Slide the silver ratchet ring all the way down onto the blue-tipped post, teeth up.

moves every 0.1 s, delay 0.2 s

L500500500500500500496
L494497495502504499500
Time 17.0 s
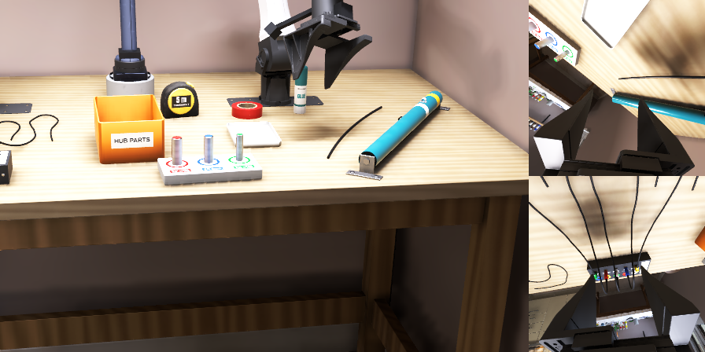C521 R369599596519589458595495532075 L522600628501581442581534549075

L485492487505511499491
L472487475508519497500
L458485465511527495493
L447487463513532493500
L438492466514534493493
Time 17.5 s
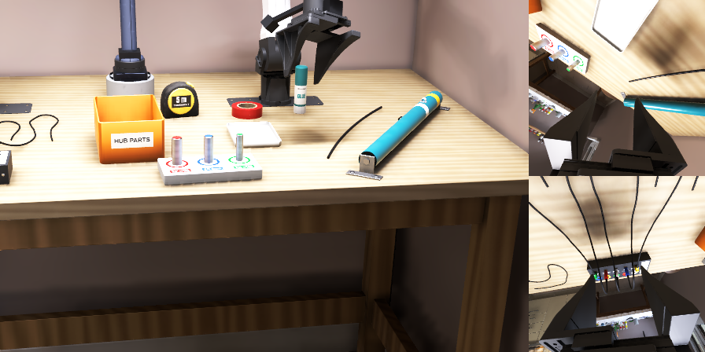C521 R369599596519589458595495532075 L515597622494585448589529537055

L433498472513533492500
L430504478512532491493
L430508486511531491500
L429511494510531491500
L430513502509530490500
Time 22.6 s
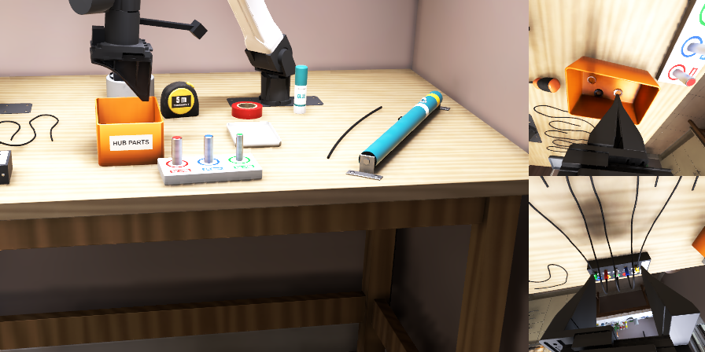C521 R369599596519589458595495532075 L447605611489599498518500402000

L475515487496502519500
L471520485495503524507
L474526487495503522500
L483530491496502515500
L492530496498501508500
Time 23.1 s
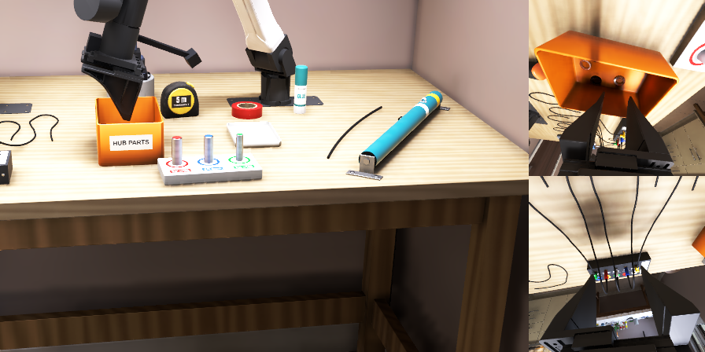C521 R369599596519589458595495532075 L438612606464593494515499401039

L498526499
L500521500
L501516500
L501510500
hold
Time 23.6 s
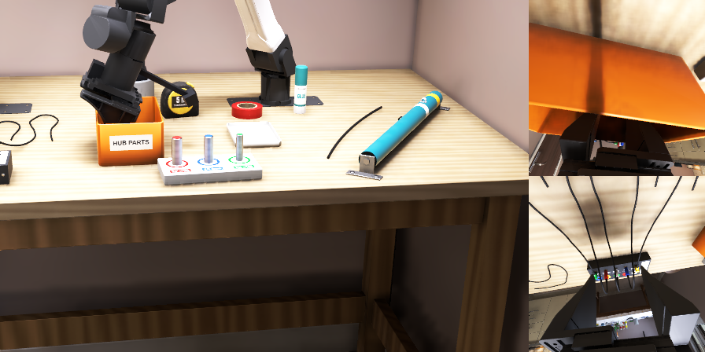C521 R369599596519589458595495532075 L435624604455589492514498401039

hold
hold
L500501500500500500461
hold
hold
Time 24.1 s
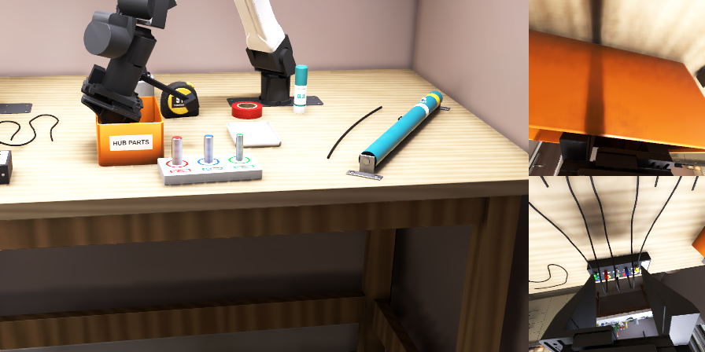C521 R369599596519589458595495532075 L435625605455589492514498401026

hold
L500496500
L499488500
L499477498
L499466495
L499461491
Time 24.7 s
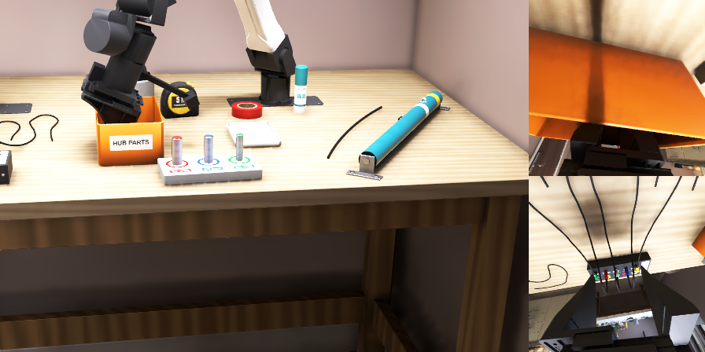C521 R369599596519589458595495532075 L435623605455589492514498401024

L500461485
L502467482
L502476484
L502486490
L501493495
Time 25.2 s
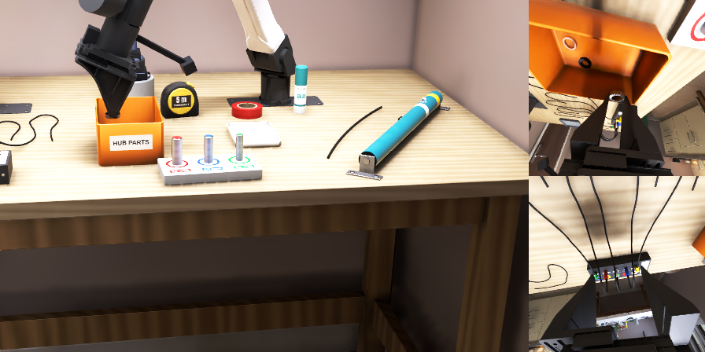C521 R369599596519589458595495532075 L435606598455589492515498401024

hold
hold
hold
L507500498500499500500
L515501496500496500500
L526501493500492500500
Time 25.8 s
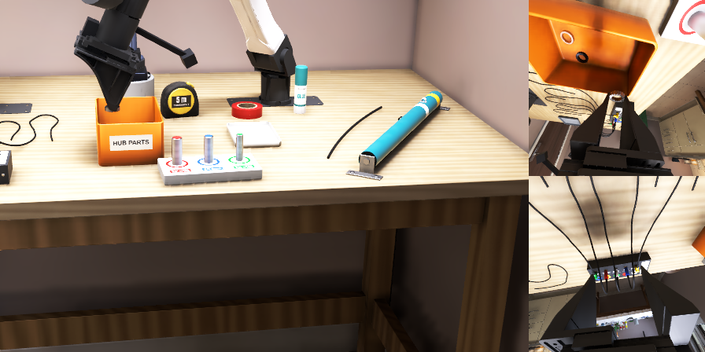C521 R369599596519589458595495532075 L435604597455589492515498401024

L535500490500489500500
L544499487500487500500
L550498485500485501500
L553498484500484501500
L553498483500484500500
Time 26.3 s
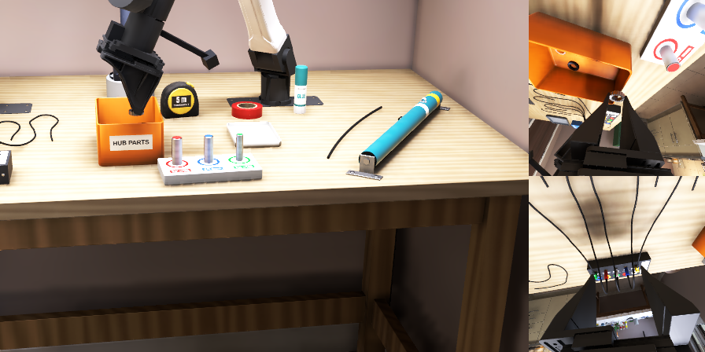C521 R369599596519589458595495532075 L448604593457589486527498404024

L548499485500485500500
L541500488500488500500
L529504492500492500500
L518507495500495500500
L509508497
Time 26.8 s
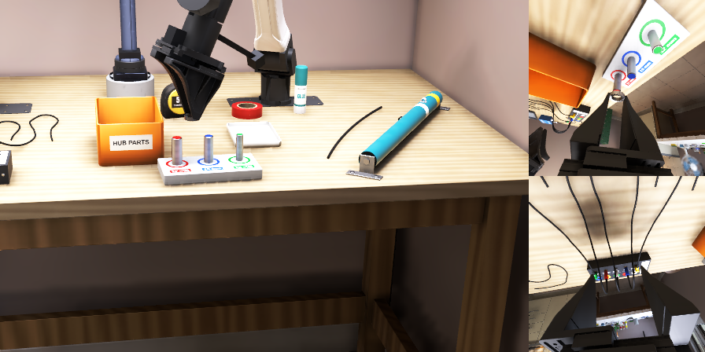C521 R369599596519589458595495532075 L471604586461589476549499413024

L504507499
hold
L500502500
hold
hold
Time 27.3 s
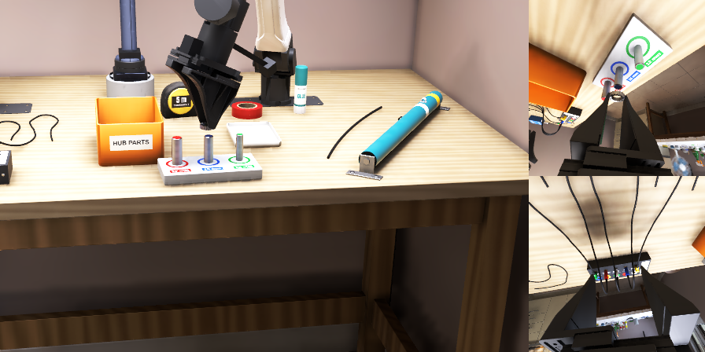C521 R369599596519589458595495532075 L476607584462589475553499415024

L502500500
L503502500
L502505500
L500507500
L500507500
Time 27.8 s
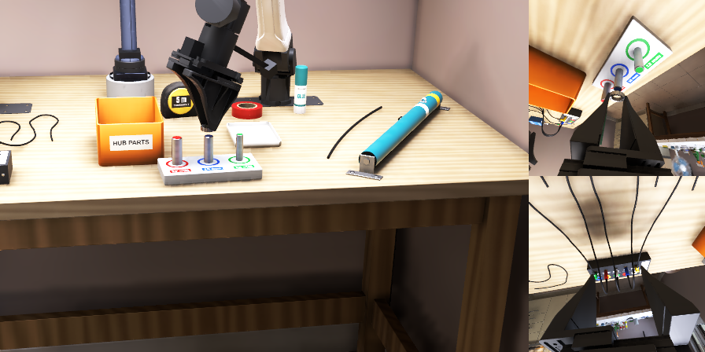C521 R369599596519589458595495532075 L477608584462589475553499415024

L500506500
L500505500
L500504499
hold
hold
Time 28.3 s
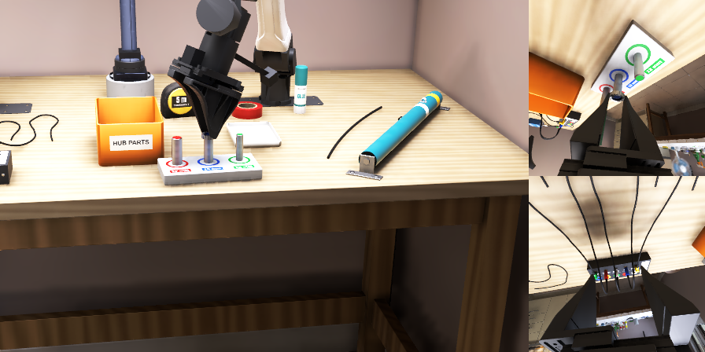C521 R369599596519589458595495532075 L477612585462589475553499415024

hold
L500506500
L500513500
L500518500
L500520500
L501518500
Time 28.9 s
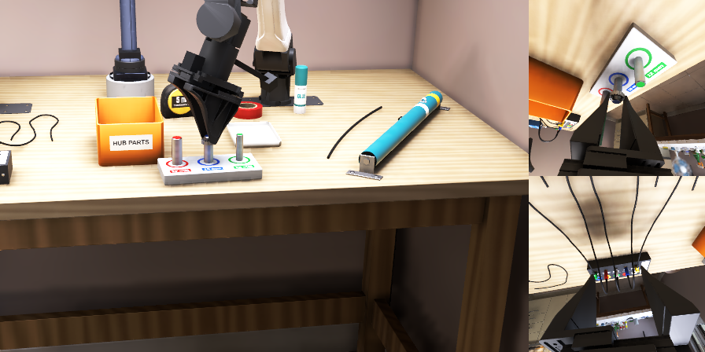C521 R369599596519589458595495532075 L477615585462589475553499415024

L501515500
L500512500
L500511500
hold
hold
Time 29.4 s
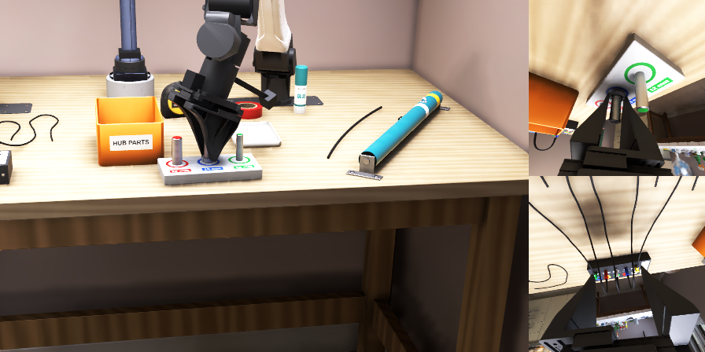C521 R369599596519589458595495532075 L477622585462589475553499415024

L500503500500500500510
L501502500
L500502501
L500499502
L501491502
L500480502
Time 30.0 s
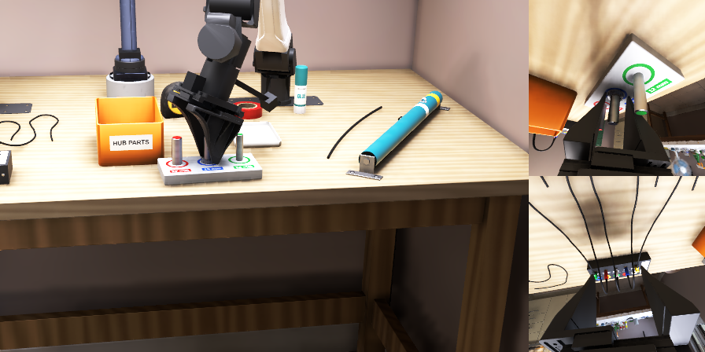C521 R369599596519589458595495532075 L477622584462589474553498415034

L500465502498500501500
L502454504494500502500
L504452512484500504500
L506456520475500506500
L506466523474500506500
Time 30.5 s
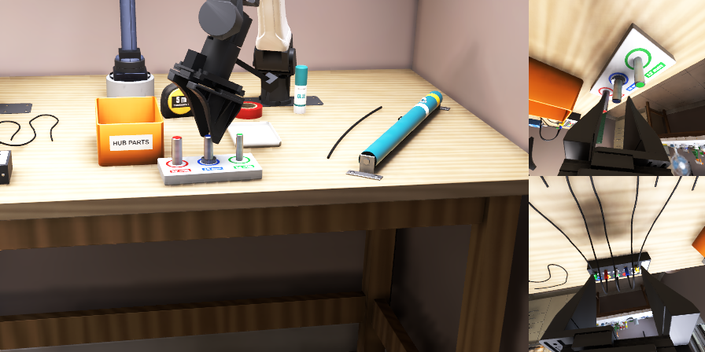C521 R369599596519589458595495532075 L477611585461588472553496415034

L504477519479500505500
L502488511488500503500
L501495505
hold
hold
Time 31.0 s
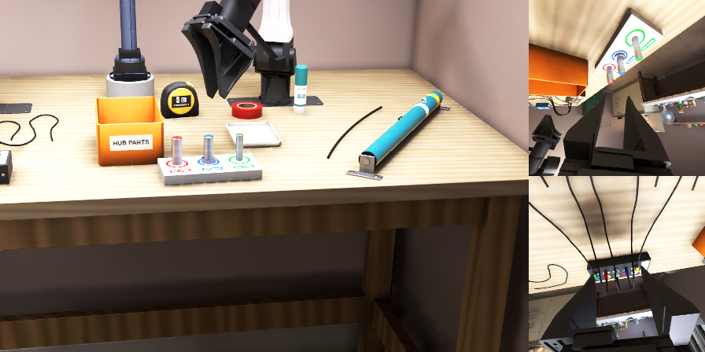C521 R369599596519589458595495532075 L480596593455570445555473421034

hold
hold
hold
hold
hold
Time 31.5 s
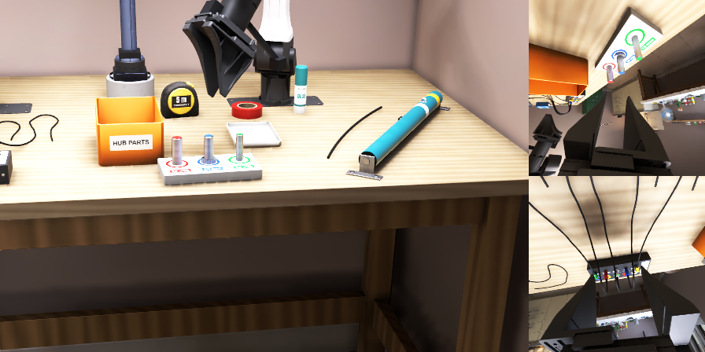C521 R369599596519589458595495532075 L480596593455570445555473421034

hold
hold
hold
hold
hold
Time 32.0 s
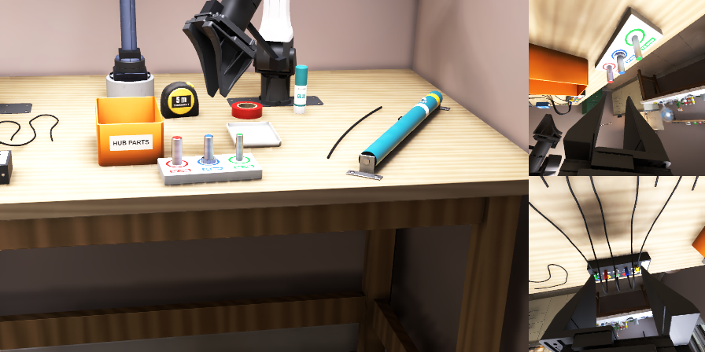C521 R369599596519589458595495532075 L480596593455570445555473421034

done
